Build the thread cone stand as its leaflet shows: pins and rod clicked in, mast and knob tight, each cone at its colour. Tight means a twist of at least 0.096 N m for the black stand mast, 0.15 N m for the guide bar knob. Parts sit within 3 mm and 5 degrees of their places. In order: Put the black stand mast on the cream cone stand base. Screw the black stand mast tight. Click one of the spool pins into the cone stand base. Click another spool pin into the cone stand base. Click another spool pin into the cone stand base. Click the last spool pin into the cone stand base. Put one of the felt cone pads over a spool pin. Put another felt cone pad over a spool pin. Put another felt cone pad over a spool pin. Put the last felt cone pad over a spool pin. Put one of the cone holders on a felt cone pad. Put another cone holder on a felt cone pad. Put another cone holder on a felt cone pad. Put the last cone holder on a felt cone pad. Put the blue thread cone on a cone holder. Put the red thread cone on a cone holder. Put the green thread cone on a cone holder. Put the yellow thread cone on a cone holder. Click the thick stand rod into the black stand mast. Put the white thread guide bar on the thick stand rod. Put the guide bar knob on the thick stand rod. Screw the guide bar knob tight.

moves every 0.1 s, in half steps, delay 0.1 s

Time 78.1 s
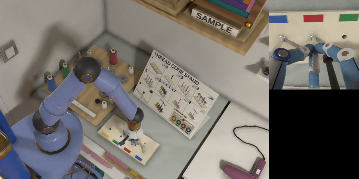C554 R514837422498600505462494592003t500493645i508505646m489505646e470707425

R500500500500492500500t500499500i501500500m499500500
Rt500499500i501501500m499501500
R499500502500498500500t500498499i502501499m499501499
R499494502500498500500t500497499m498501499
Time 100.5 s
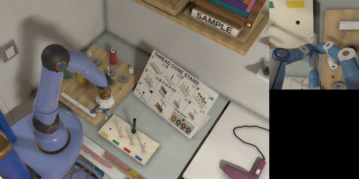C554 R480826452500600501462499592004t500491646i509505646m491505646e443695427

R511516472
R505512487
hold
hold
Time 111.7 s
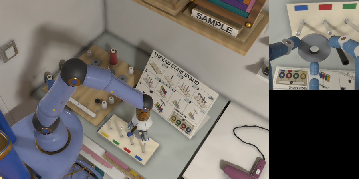C554 R524815417499600501462499593053t500465646i530518646m471517646e461701416

R514528476499498497500
R506520492
R501510498
hold
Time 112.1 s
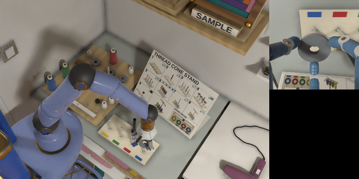C554 R528820411500600500461499592053t500465646i530518646m471517646e467704415

hold
hold
R502508505
R504518510501500503500
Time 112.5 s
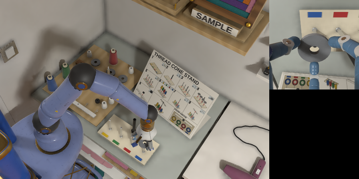C554 R528821411500600500461500592053t500465646i530518646m471517646e467705415

R503524508
R501528503
R500542500
R500556500
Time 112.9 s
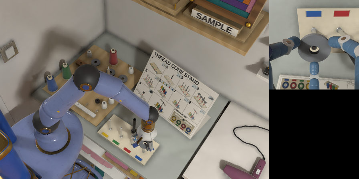C554 R528826412499600501460499592053t500465646i530518646m471517646e471707415

R500564500
R500566500
R500560500
R500550500
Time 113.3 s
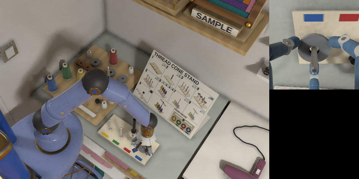C554 R528839412499600501461499592053t500465646i530518646m471517646e479713415

R498534499
R498522499
R500512500
hold
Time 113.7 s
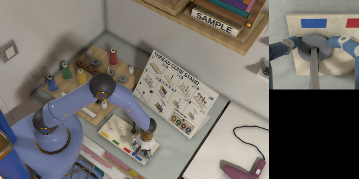C554 R528848412499600501460499592053t500465646i530518646m471517646e483718415

hold
R500498500500496500500t500503500i495498499m504497499
R500498500500492500500t500501500i498499500m501499500
R500498500500492500500t500499500i501500500m499500500
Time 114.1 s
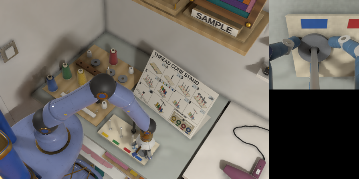C554 R528848412499600501459499591053t500465646i530518646m471517646e484718415

R500498500500494500500i501501500m499501500
Rt500498500i502501500m499501500
R500494500t500498500i502501500m498501500
R500476500t500496500i503502500m497502500
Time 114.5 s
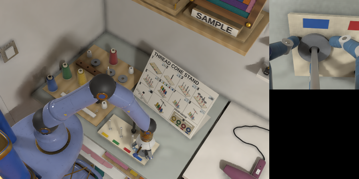C554 R528848412499600500455499589057t500464647i532519646m469518646e483718414

R500456500t500496500i503502500m496502500
R500428500i503501500
R498410499
R498412499
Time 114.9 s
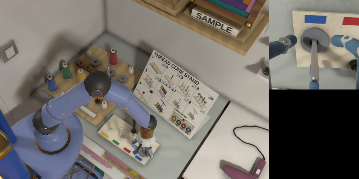C554 R529839412499600501456499590065t500459647i535520646m466520646e478713414

R497426501499498502500
R493444517499494502500
R487460538500488500500
R478476564500482500500
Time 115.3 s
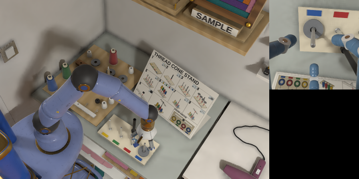C554 R528824413499600500454499589066t500459647i536520646m465520646e468705415

R468488588502476501500m499500500
R465496600502474501500
R466500603500476500500
R468504604500476500500
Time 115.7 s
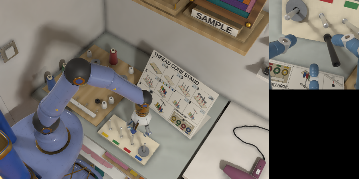C554 R521819431499600501440499580066t500459647i536520646m464520646e462702419

R468508604502474501500
R471510603502474501500
R472512605500476500500
R472514605500476500500e504514549
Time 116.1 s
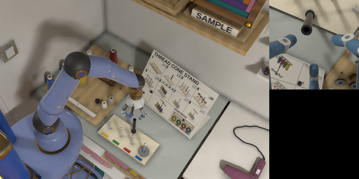C554 R515821453499600500426499567066t500459647i536520646m464520646e461703427

R472514603502476501500
R474514604503476499500
R476516605503476499500
R478518606502474501500
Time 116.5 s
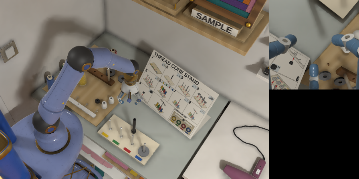C554 R509824476499600500415500552066t500459647i536520646m464520646e462706438

R479520604500474500500
R480522602501476498500
R481522603501476498500
R483524603503476499500
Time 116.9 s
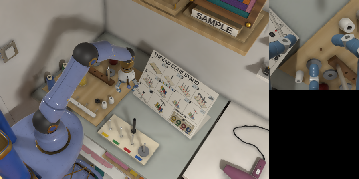C554 R504828499499600499406500535066t500459647i536520646m464520646e465714450

R484528602503476499500
R485530593503478499500
R488530582503480499500
R493528558503484499500
